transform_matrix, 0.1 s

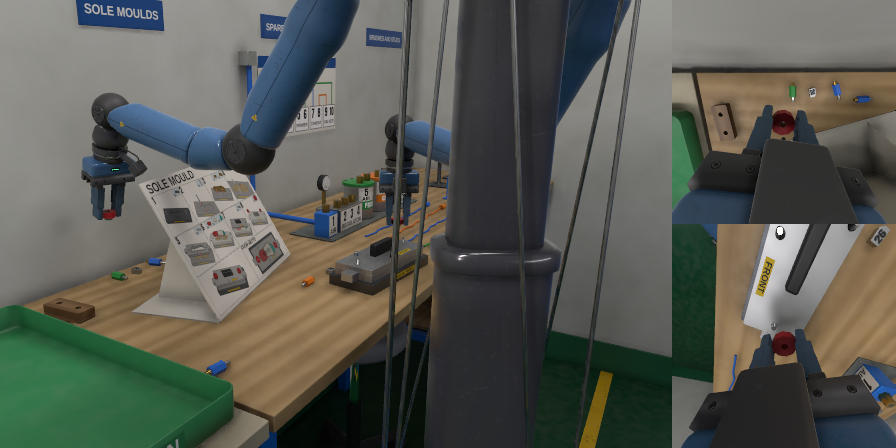R 465 68 111, 0 0 -100, 5 100 0, 31. L 304 722 172, 16 20 -97, 74 -67 -2, 31. Base. Camera -899 239 477, 96 -1 -27, -1 -100 1
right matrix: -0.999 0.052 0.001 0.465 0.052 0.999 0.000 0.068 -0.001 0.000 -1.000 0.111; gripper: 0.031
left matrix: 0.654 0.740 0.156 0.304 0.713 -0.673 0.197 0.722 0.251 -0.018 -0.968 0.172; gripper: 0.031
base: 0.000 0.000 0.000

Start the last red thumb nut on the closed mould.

right matrix: -0.980 -0.200 0.000 0.462 -0.200 0.980 0.000 0.057 0.000 0.000 -1.000 0.105; gripper: 0.016
left matrix: 0.643 0.746 0.172 0.339 0.710 -0.665 0.229 0.688 0.286 -0.026 -0.958 0.208; gripper: 0.016
